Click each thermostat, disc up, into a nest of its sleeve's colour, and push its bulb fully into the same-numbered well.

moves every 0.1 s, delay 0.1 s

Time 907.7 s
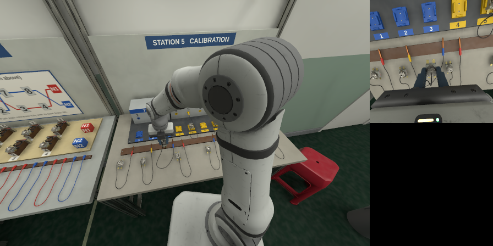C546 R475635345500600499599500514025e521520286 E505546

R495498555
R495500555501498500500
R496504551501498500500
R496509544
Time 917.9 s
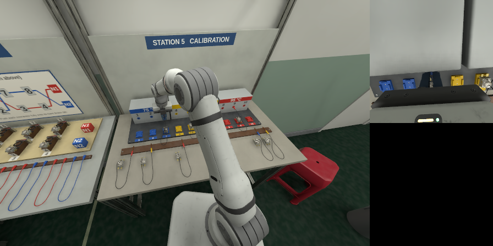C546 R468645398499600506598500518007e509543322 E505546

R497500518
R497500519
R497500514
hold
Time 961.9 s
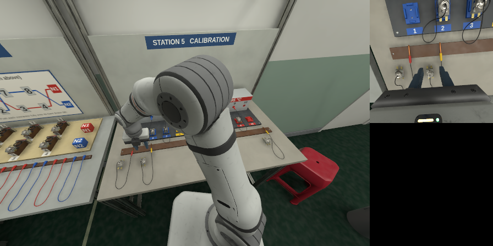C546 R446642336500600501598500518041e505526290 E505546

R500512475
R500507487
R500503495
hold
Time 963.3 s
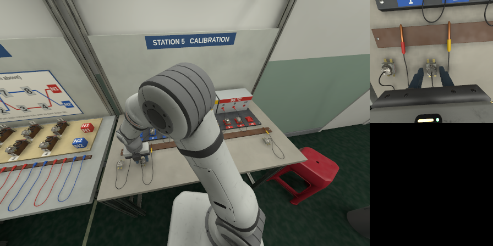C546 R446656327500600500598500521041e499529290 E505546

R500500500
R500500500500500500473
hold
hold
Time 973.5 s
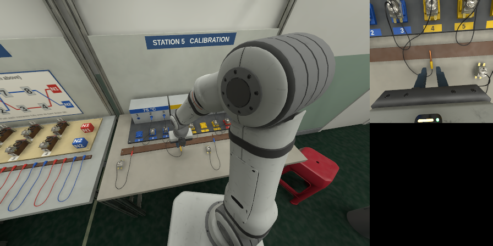C546 R497648346498599512598500520022e528519286 E505546

R500516500510499502500
R499515500507499502500
R500514500
R500513500
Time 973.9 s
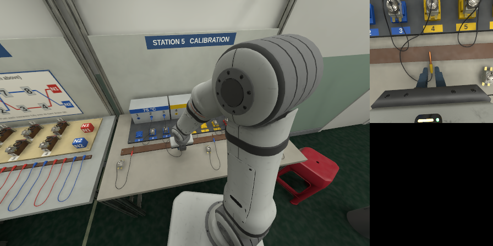C546 R497655347495597525598499522017e526520288 E505546

R500508500
R500503500
hold
R500500500500500500483
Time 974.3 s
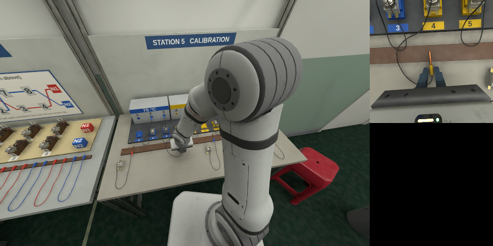C546 R497658347495597526598500522017e524521291 E505546

hold
hold
hold
hold
hold
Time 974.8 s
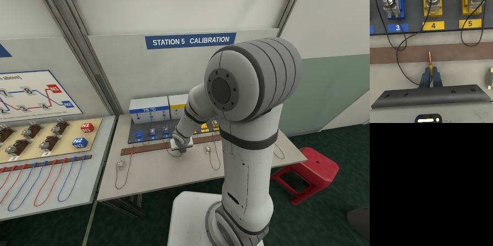C546 R497658347495597526598500522007e524521291 E505546

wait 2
R500489500
R500476501
R500464504
R499461508
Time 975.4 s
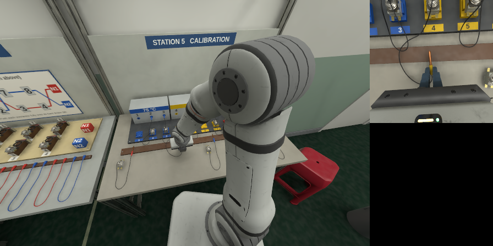C546 R497652347495597526598500522007e528518285 E505546

R498466519497501500500
R496476530495501499500
R495487543493501498500
R494493550492501498500
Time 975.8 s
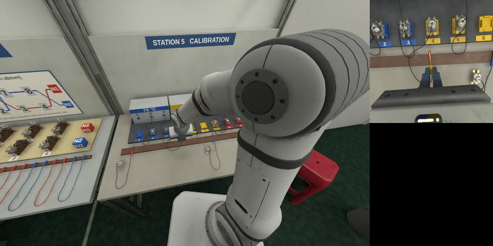C546 R496641354495597522598500521007e530518283 E505546

R494496554492502498500
R494498553493502498500
R494503548495502499500
R495509542497501500500
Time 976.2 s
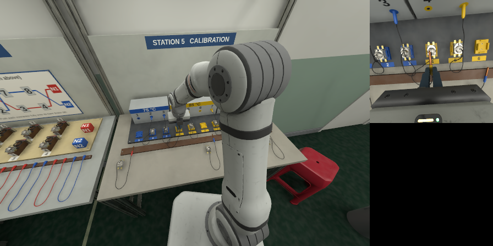C546 R493639374498599511598500519007e525524299 E505546

R495514535498500500500
R495516530
R496512524
R497506519
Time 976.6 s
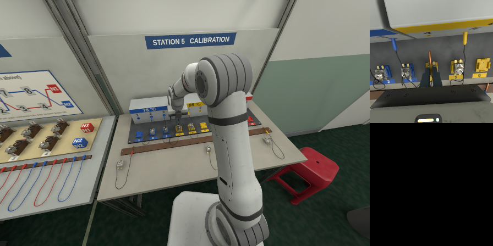C546 R491644390499600507598500518007e520534315 E505546

R498501511
hold
hold
hold
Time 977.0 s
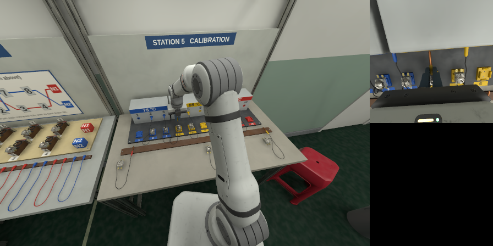C546 R490645394499600507598500518007e520535317 E505546

hold
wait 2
R499499502
R499498505
R499498508
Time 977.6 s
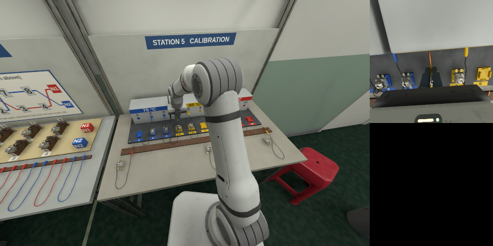C546 R490645395499600508598500518007e520535317 E505546

R499499510
R498500511
R497501512
R497500512501500500500
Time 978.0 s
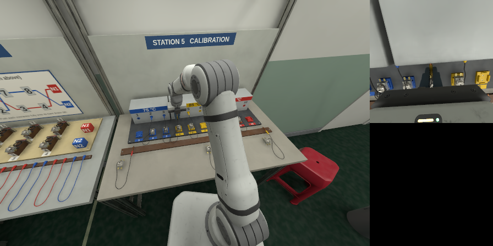C546 R490645399499600507598500518007e519537320 E505546

R497500512
R497500513
R497500514
R497500517
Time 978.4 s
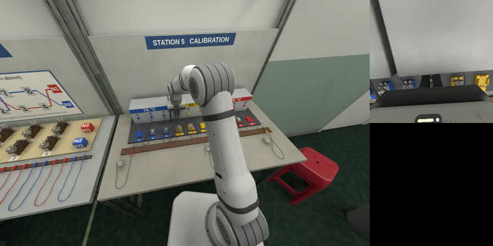C546 R489645403499600507598500518007e518540324 E505546

R497500516
R497500512
hold
hold
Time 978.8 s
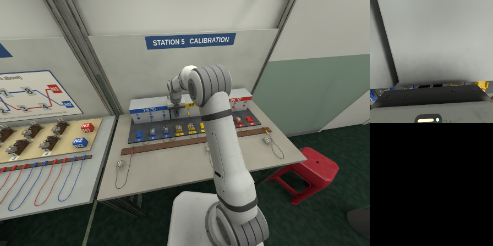C546 R488645406499600506598500518007e518542326 E505546

R499500506
R499500503
hold
R499500503502500500516
R499500502
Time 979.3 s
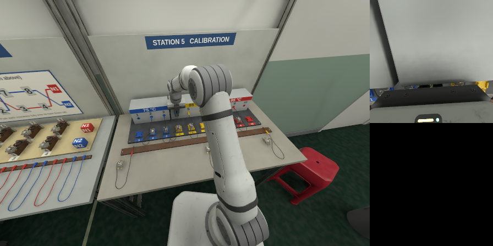C546 R488645405499600507598500518007e518542325 E505546

hold
R499499501
R501497498
R502490493
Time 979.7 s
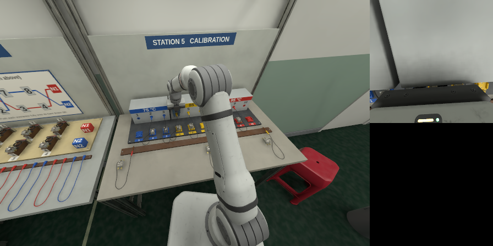C546 R488645405499600508598499518023e518541324 E505546

R504484486
R511482478500501500500
R518485471499502500518
R527492465498502500500
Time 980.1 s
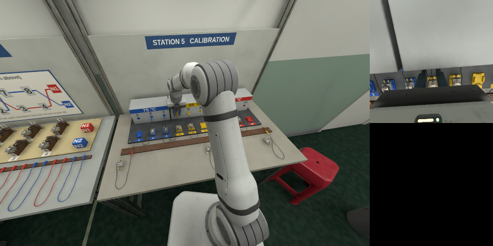C546 R490640401499600508598499518023e520537319 E505546

R533497461498502500500
R537499458498503500500
R537499458498503500500
R537500458498503499500
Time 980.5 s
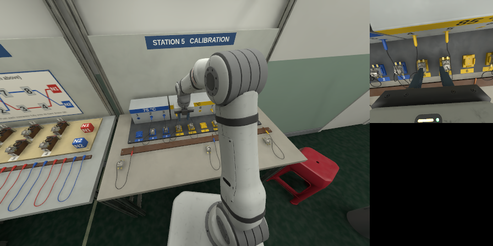C546 R502638386499600506599500514041e527528308 E505546

R537500458498503499500
R537501458497503499500
R537502458497504500500
R534506461498503500500
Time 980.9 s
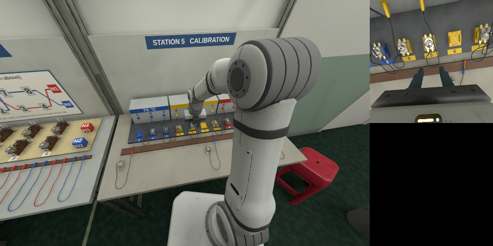C546 R517638369500600504599500510041e534521295 E505546

R531509464498503500500
R528513468498502499500
R527515470498502499500
R522515476499502499500
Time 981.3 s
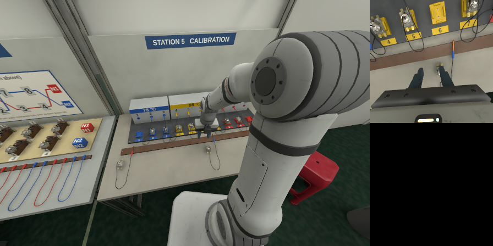C546 R530641354500600501600500506041e539518286 E505546

R515511483
R507506491
R503502497499500500500
hold
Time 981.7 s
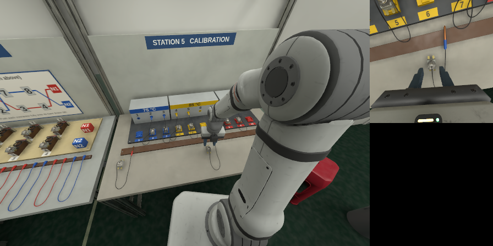C546 R537646346500600500600500504041e541517284 E505546

hold
hold
hold
R500507500
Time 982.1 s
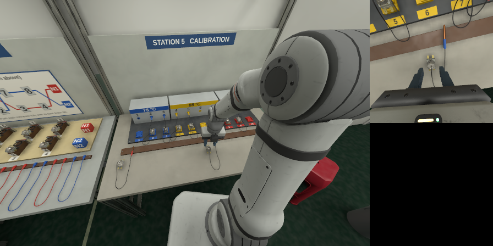C546 R537646346500600499600500504041e541517284 E505546

R500514501500499500500
R500520501
R500520501500499500500
R500517500
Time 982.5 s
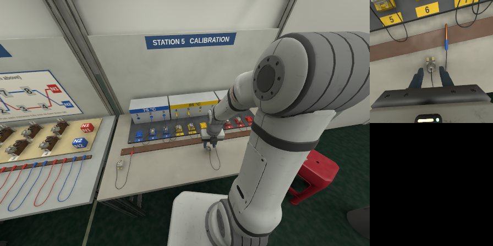C546 R537651346500600499600500505041e541519289 E505546

R500513500
R500508500
hold
hold
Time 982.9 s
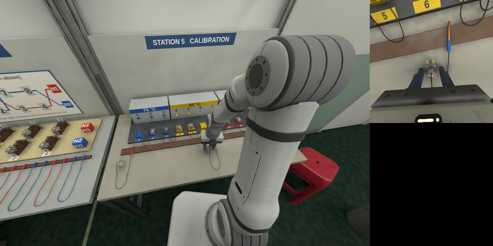C546 R537656347500600499600500506041e540520294 E505546

R500499499501500500473
hold
hold
hold
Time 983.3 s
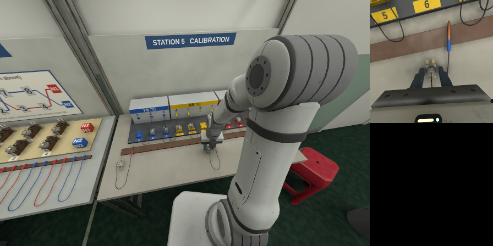C546 R537656346500600500600500506032e540520294 E505546

hold
hold
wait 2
R499488502
R499474504
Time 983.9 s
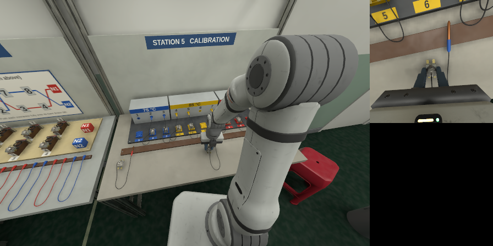C546 R537655346500600500600500506025e540520292 E505546

R500456508
R502445513500499500500
R505438522499498500500
R509437529499496500500
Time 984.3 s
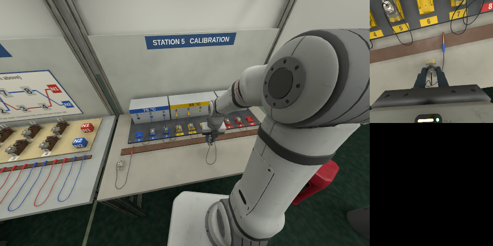C546 R537634352500600500600500507025e541516280 E505546

R511437536500496500500
R512438537500496499500
R512438537500496499500
R512438537500495500500
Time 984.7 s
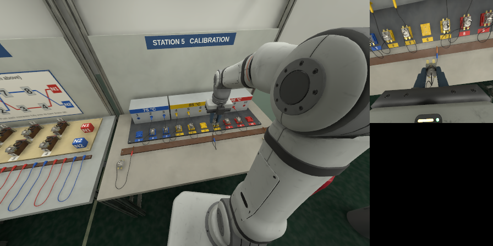C546 R542609366501600500599500513025e542516279 E505546

R511436534500496500500
R508434528500496500500
R505431520
R503430513
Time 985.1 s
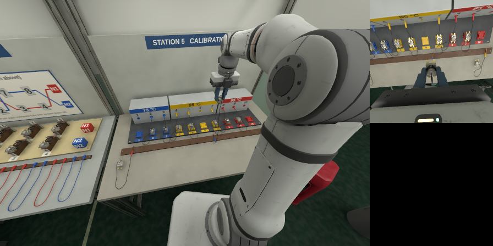C546 R545583377500600500598500518025e543517284 E505546

R496434507
R487441505
R476456505
R470470506
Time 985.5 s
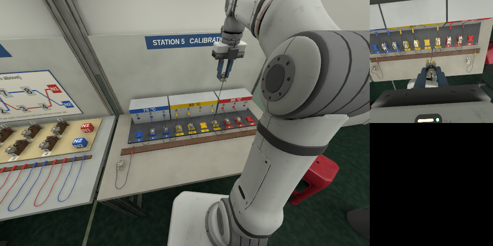C546 R541559380500600500598500518025e542518288 E505546

R466486505
R465495502
R460500495
R453501488
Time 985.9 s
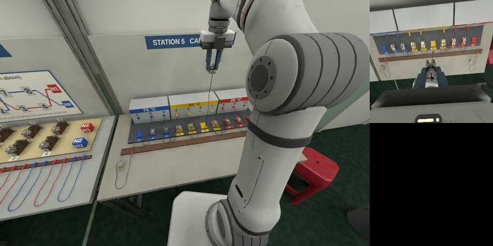C546 R529555381501600500598499518025e539519291 E505546

R444500481
R438500478
R435500478
R434500480
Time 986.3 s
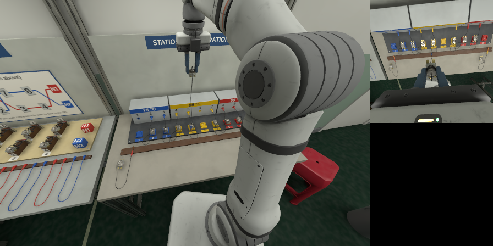C546 R503555372501600500598499518025e533518287 E505546

R434500484
R434500487
R434501489
R435500488
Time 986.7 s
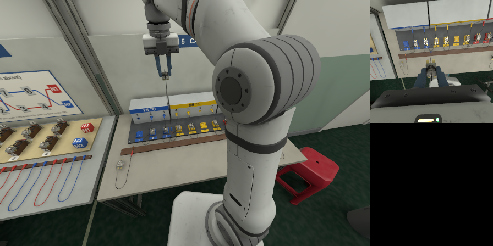C546 R480555367501600500598499518025e526520289 E505546

R440500489
R447500491
R456500493
R463501492
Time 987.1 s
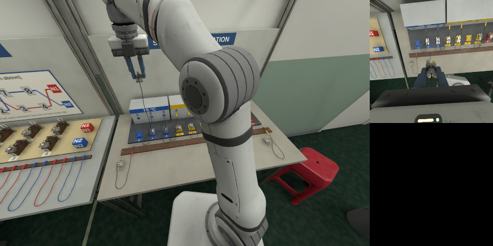C546 R454556363501600500598499518025e512526295 E505546

R469506483
R473513473
R480526465
R487539463
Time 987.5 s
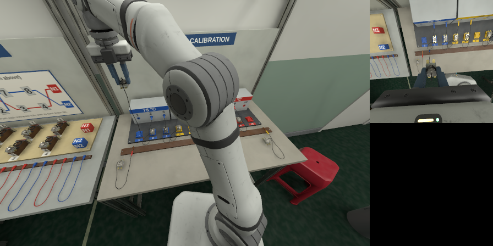C546 R444559355501600500598499518025e508527294 E505546

R495553467499500501500
R500561474
R501564487
R497563499
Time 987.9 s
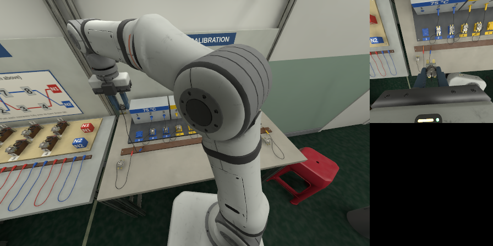C546 R442584343500600500598500518025e514521284 E505546

R491560517
R486558531
R483557540
R483556542
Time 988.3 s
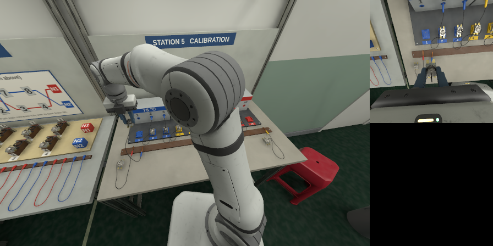C546 R437608353501600499598500518025e505527293 E505546

R484554541
R485551538
R487545531
R491538522
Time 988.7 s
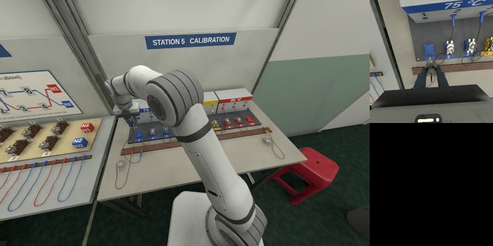C546 R432627366501600499598500518025e497537303 E505546

R494534515
R497533511
R498530508
R499524505
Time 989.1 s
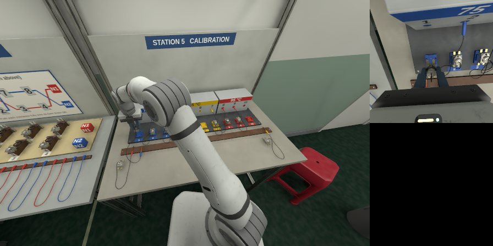C546 R430643372500600499598500518025e490546312 E505546

R499514501
hold
hold
hold
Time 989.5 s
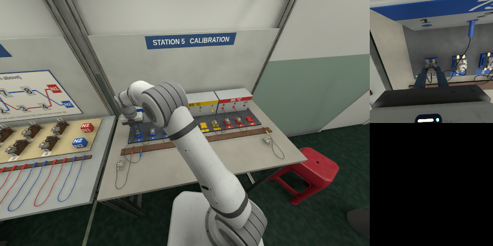C546 R430647373500600499598500518025e489548313 E505546

hold
R501504500
R501508500
R501511500
R500511500
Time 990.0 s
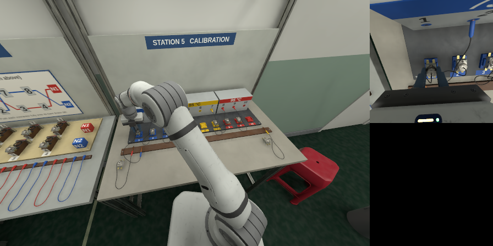C546 R430648373500600499598500518025e489548313 E505546

R500511500
R500512500
R500512500
R500516500500500499500
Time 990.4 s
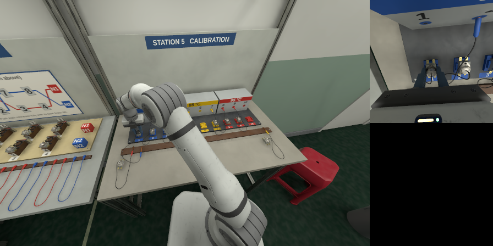C546 R430651373500600500598500518025e488550314 E505546

R500517500
hold
hold
R500509500
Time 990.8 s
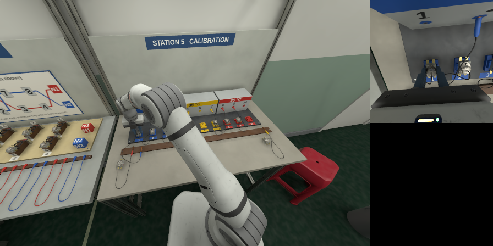C546 R429652373500600501598500518025e487550315 E505546

R500503500
R500502500
R500501500499500500511
hold
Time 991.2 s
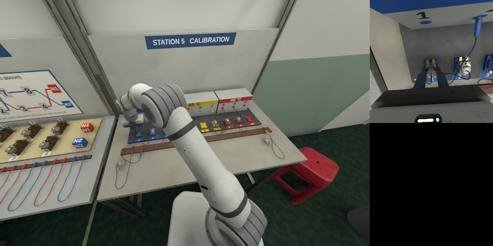C546 R430651373500600500598500518025e488549314 E505546

R500500500
hold
R500496500
R500488499
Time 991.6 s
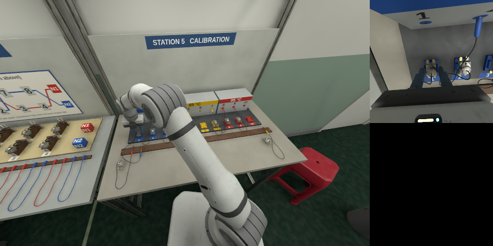C546 R430651373500600500598500518036e488550314 E505546

R501478498
R501470495
R502469491501500500488
R505478482
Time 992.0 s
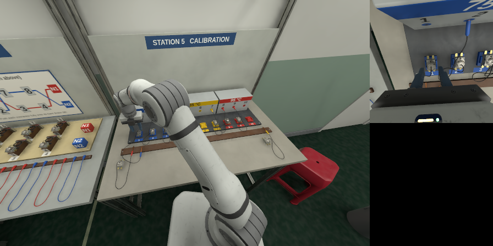C546 R430642371500600500598500518036e490546312 E505546

R509488472502501500500
R513497461503502500500
R514501453503503500500
R514505453503503500500
